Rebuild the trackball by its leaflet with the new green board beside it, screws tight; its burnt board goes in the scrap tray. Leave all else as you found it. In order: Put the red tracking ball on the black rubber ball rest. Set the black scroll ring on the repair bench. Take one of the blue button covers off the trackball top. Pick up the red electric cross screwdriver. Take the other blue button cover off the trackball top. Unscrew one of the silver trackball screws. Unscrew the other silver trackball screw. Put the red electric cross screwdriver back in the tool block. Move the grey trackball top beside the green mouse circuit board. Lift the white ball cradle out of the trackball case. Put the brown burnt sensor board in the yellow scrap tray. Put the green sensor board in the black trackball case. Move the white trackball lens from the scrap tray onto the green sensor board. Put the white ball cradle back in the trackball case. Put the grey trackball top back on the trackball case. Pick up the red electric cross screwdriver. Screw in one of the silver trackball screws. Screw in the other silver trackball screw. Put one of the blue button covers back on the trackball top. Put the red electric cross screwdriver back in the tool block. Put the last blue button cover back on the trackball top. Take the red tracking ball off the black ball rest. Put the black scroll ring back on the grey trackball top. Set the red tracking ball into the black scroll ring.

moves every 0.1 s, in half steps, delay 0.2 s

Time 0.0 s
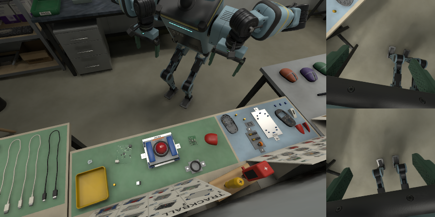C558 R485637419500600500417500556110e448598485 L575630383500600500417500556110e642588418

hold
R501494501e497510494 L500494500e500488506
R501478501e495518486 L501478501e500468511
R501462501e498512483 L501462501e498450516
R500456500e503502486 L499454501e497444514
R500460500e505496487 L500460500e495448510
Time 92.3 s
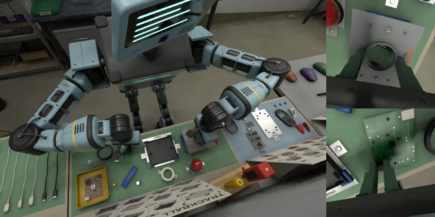C558 R469680307500600500400500498012e394633295 L549671314498600500471499596057e613611359

R585462511500482500500e594474466
R601478512500480503500
R604492512500480500500
R603500513499480499500
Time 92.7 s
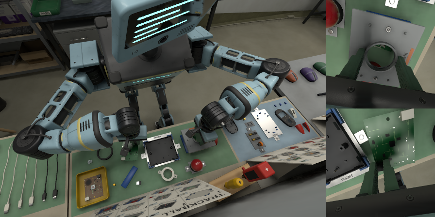C558 R482671308500600500401500489012e412629289 L549671314499600501471499596057e613611359

R599500512499480499500
R582500511500484500500
R559502508500488497500
R530500502500494497500
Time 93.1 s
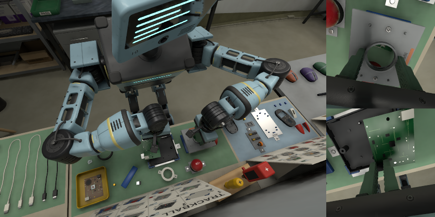C558 R504671311499600500403499474012e434628288 L549671314499600500471499596057e613611359

R508500500
hold
hold
R500500500
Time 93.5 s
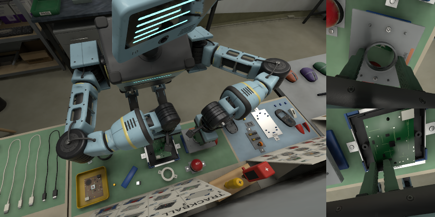C558 R509671312500600500404500471012e437628289 L549671314498600500471499596057e613611359

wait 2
R503522497501500501500
R506542497504500504500
R504542499
R501528499
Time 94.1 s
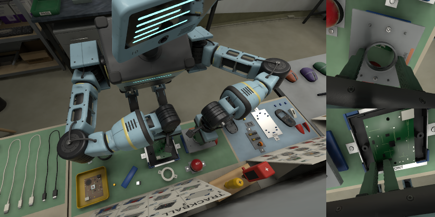C558 R510675312499600502404499471012e438631289 L549671314498600500471499596057e613611359

R500522500
R500528500
R500532500
R500538500
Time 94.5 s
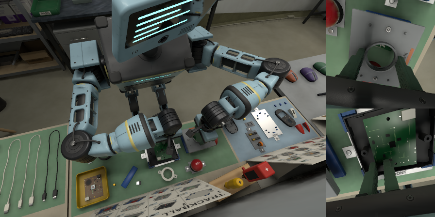C558 R510678311497600501404498471013e439632289 L549670314498600500471499596057e613611359

hold
R499536499
hold
hold
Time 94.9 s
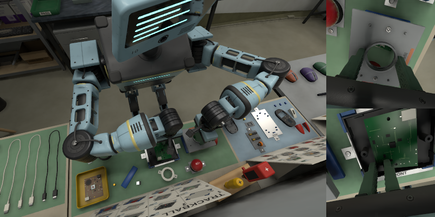C558 R511679311496600500404496471014e440633289 L549670314498600500471499596057e613612359

R499522499
R499510499
R499494499
R497478500e493484498
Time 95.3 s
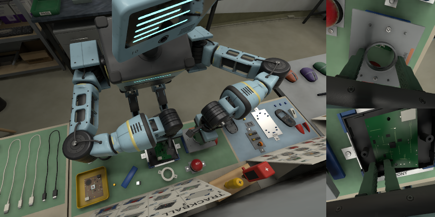C558 R511679312497600501404498471013e439633289 L549671314498600500471499596057e613612359

R497480500
hold
hold
hold
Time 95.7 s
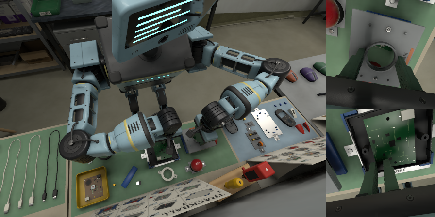C558 R510676311498600502404499471012e438631289 L549671314498600500471499596057e613611359

hold
R504510502502502496500
R507520502504502493500
R506524500
R503526500
R503526500
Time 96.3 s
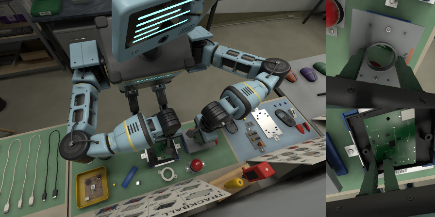C558 R511678312501600504404502472013e437633289 L549670314498600500471499596057e613611359

R503530500
R503530500
hold
hold
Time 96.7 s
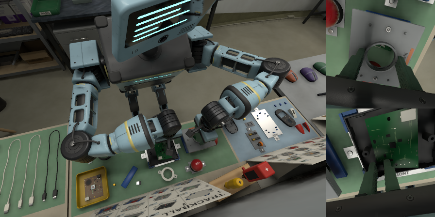C558 R511679312500600503404501472008e437633289 L549670314499600500471499596057e613611359

hold
hold
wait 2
R503502497500500500500
hold
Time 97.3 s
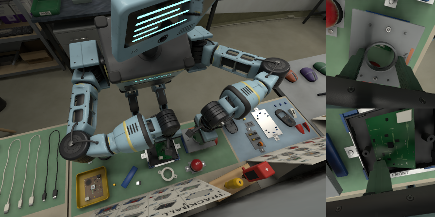C558 R511678312502600503404502472000e437633289 L549670314499600500471499596057e613611359

hold
hold
hold
R499494501
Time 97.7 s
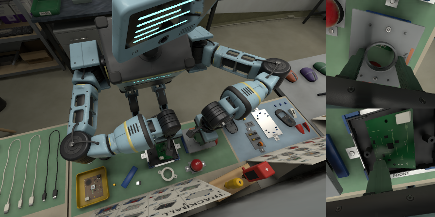C558 R512678311502600503404502472000e437633289 L549670314498600500471499596057e613611359

R499482501500500500536
R497468500499500501500
R496462501497500503500
R496464501
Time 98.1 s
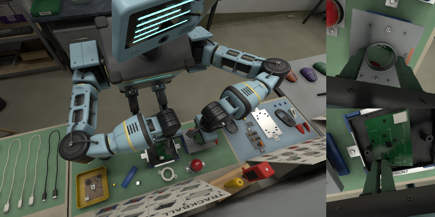C558 R511675311501600502404502472019e437631289 L549671314498600500471499596057e613611359

R496470501497498503500
R497484500
R499494501
hold
